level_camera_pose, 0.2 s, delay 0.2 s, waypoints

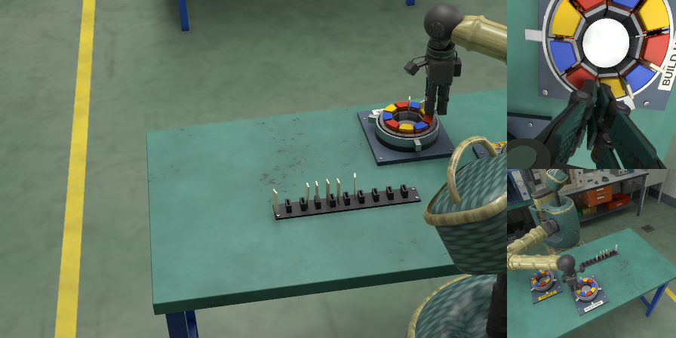R 376 1142 1684, 0 100 0, 5 0 100, 3. Base. Camera 1234, -4 61 79, 100 6 0
R594785671500600500505500600003 B500500500

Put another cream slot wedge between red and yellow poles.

R594780671501600499505501600012
